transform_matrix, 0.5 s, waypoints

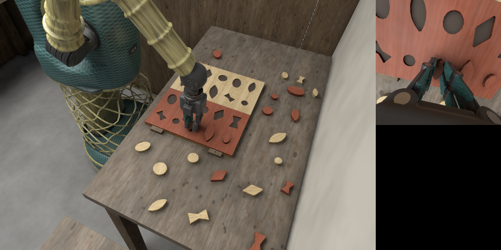R 617 -223 46, 0 1 -100, 100 3 0, 20. Base. Camera 906 -813 852, -29 55 -78, 88 47 0
matrix: -0.028 1.000 -0.001 0.617 1.000 0.028 0.007 -0.223 0.007 0.000 -1.000 0.046; gripper: 0.020
base: 0.000 0.000 0.000

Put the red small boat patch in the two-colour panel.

matrix: 0.005 1.000 0.002 0.617 1.000 -0.005 0.009 -0.222 0.009 0.002 -1.000 0.036; gripper: 0.000
